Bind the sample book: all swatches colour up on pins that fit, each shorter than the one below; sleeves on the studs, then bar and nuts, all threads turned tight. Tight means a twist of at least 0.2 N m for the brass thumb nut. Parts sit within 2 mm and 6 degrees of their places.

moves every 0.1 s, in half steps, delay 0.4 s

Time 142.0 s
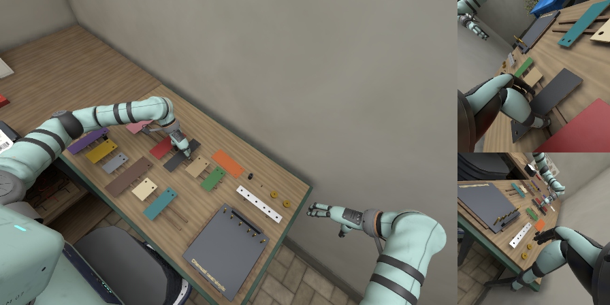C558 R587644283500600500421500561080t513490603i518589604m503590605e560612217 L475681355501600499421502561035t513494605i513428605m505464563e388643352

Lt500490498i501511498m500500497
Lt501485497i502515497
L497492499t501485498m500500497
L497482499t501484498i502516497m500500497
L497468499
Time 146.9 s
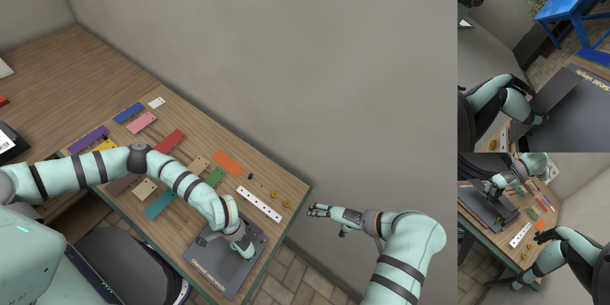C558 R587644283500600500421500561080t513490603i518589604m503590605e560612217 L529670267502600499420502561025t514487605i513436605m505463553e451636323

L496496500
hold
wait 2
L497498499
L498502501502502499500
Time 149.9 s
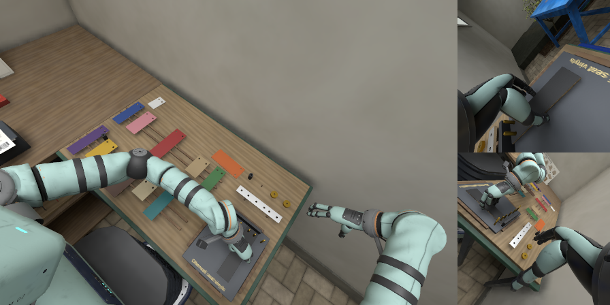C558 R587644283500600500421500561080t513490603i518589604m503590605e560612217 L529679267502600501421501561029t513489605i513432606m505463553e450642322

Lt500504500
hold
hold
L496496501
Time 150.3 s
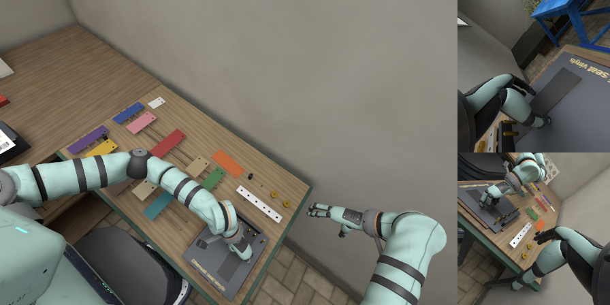C558 R587644283500600500421500561080t513490603i518589604m503590605e560612217 L529679267502600501421501561035t514494605i513430606m505463553e450642322

L496494501t499500500i499502500m500501509
Lt499493500i500504500
Lt499490500i500504500
Lt499499500i500502500
Lt500496499i500507499
Lt500498500i500502500
Li500503500
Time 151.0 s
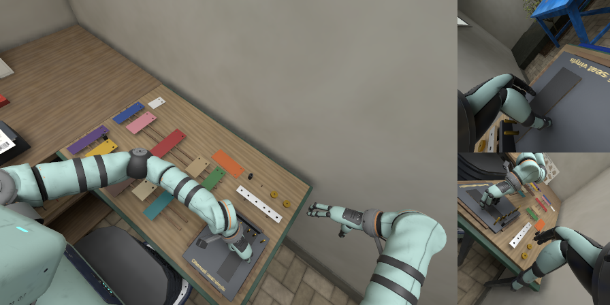C558 R587644283500600500421500561080t513490603i518589604m503590605e560612217 L529679267502600501421501561034t513495605i513432606m505464559e449642322

Lt501493499i501506499m500500499
Lm500500498
Lt500496499i500503499
Lt500502500i500495500m500500501
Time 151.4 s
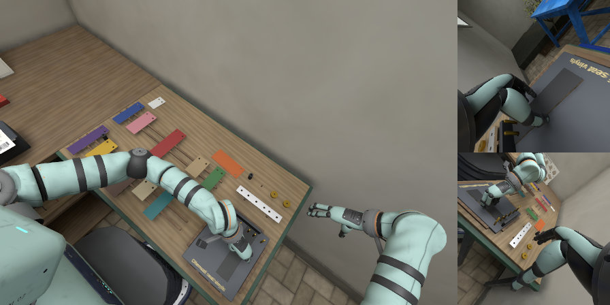C558 R587644283500600500421500561080t513490603i518589604m503590605e560612217 L529679267502600501421502561026t513489604i513437605m505464562e449642322

Lt499507501i499490501
Lt500508501
Lt500508501
Lt500505500
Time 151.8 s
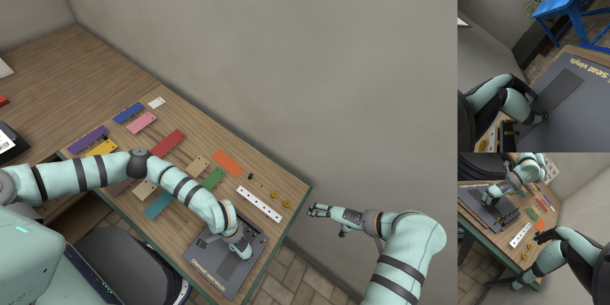C558 R587644283500600500421500561080t513490603i518589604m503590605e560612217 L529679267502600501421502561019t513484604i513441605m505464560e449641322

Lt500501500
hold
L496494500t500499500
L496482500
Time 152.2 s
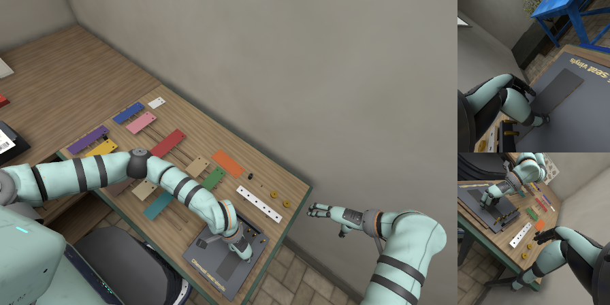C558 R587644283500600500421500561080t513490603i518589604m503590605e560612217 L529679267502600501421501561031t513491605i512431606m505464562e449642322

L496468500t500502500i500497500e504492500
L491454504t500508500i500491500
L480444510
L453458528
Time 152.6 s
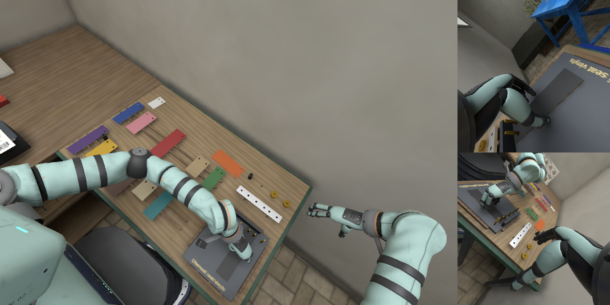C558 R587644283500600500421500561080t513490603i518589604m503590605e560612217 L529678267502600501421502561032t513492605i512431606m505464562e449641322

L426478547498500501500
L410492556
L407500557
L407502557
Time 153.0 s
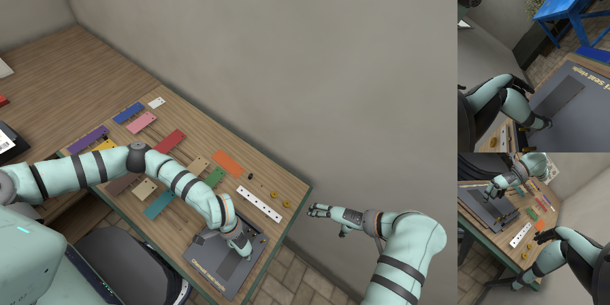C558 R587644283500600500421500561080t513490603i518589604m503590605e560612217 L526669269503600501421502561042t513498605i512423606m505464562e449638325

L407502557
L408502556e408508546
L408502556e404506539
L407502557e397500533
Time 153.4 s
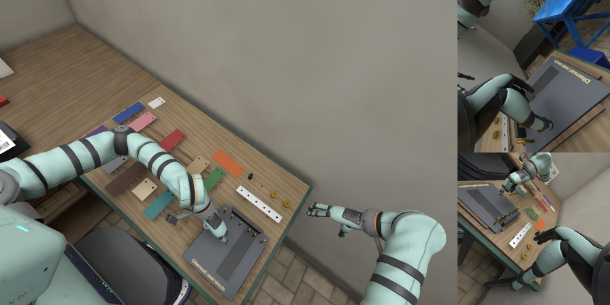C558 R587644283500600500421500561080t513490603i518589604m503590605e560612217 L507668281504600500421503561044t513500605i512422606m505464562e435639339

L405502558e392494526
L405502558e387490520
L407502557e384484512
L409502558e382478502
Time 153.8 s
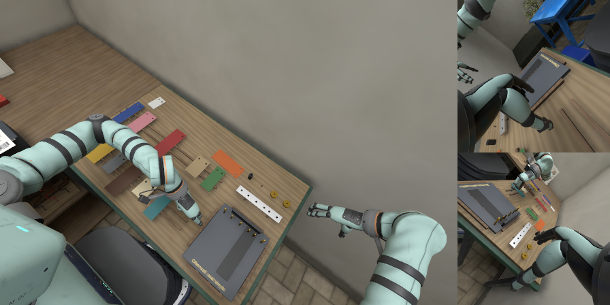C558 R587644283500600500421500561080t513490603i518589604m503590605e560612217 L488668293503600500421503561044t513500605i512422606m505464562e414641350

L409502558499500503500e380472492
L407502557e381464483
L407502557e384456474
L407502557e391450464
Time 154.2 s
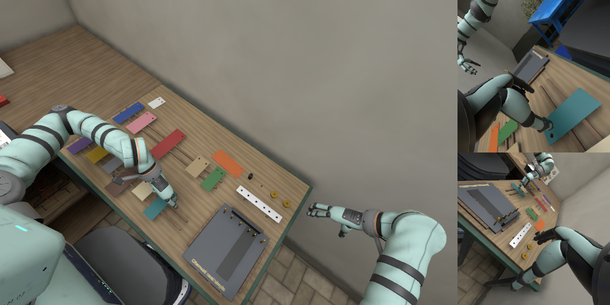C558 R587644283500600500421500561080t513490603i518589604m503590605e560612217 L467669306503600500421503561044t513500605i512422606m505464562e388639354

L408502556
L419504550
L433506542499500503500
L457514528
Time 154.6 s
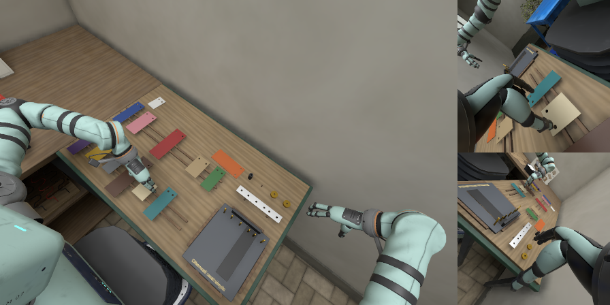C558 R587643283500600500421500561080t513490603i518589604m503590605e560612217 L448669319503600499421503561044t513500605i512422606m505464562e361631351

L479520513
L491514504
L496504500
hold
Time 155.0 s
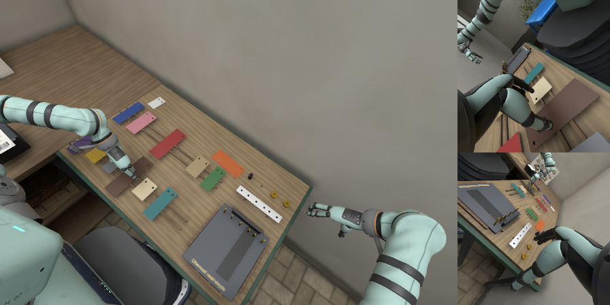C558 R586643283500600500421500561080t513490603i518589604m503590605e560612218 L432671329502600499421503561044t513500605i512422606m505464562e343618342

hold
hold
L499508496
L499518496501502502500
L499522496
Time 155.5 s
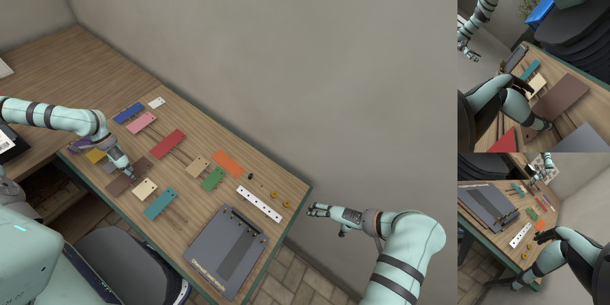C558 R587644283500600500421500561080t513490603i518589604m503590605e560612218 L430674330502600499421502561044t513500605i512422606m505464562e341618340

L499522496
L499520496502498499500
L497516499t500498500i500501500
L497508499t500492500i500507500
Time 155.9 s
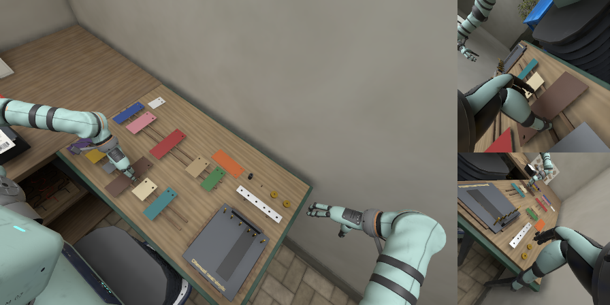C558 R587644283500600500421500561080t513490603i518589604m503590605e560612218 L430677329501600499421501562044t513500605i512422606m505464562e342620341

Lt500488500i500510500
Lt500489500i500510500
L499498498500502500500t500501500i500499500
Lt500496500i501505500m500500499
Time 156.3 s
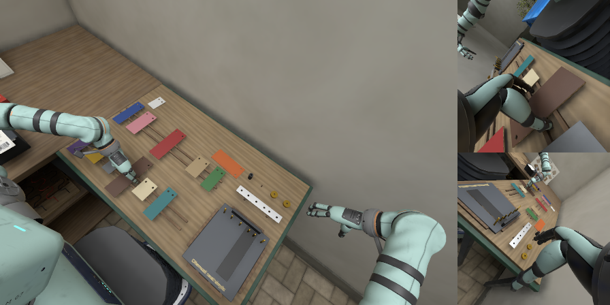C558 R587644283500600500421500561080t513490603i518589604m503590605e560612218 L430681329501600500421501561043t513499605i512423606m505464562e342623340

Lt500490500i501511500m500500497
Lt500486499i501514499
L497492499m500500497
L497484499t501484498i501515498m500500497
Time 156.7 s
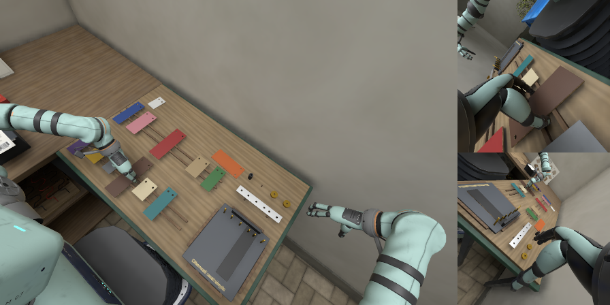C558 R587644283500600500421500561080t513490603i518589604m503590605e560612218 L430682329501600500421501562036t513494605i512427606m505464562e342624340

L499470498
L503458497m500500497
L517444489
L534438478
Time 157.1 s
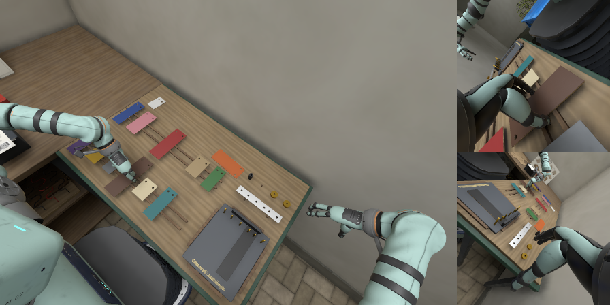C558 R587644283500600500421500561080t513490603i518589604m503590605e560612218 L430681329501600500421501562034t513492605i512429606m505464559e342623340

L557454464m500500498
L576474452
L584484447
L587488443m500499499
